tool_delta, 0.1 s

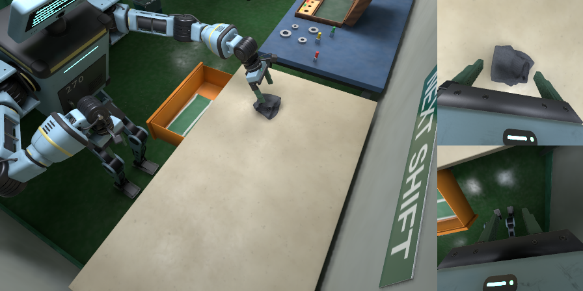R -409 801 549, 1 100 -1, -50 0 -87, 50. L 163 819 842, 44 88 -18, -38 0 -93, 108. Base. Camera 1730, -4 82 57, 100 5 0

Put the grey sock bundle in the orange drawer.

R500500500 L500500501500501500500 B500500500
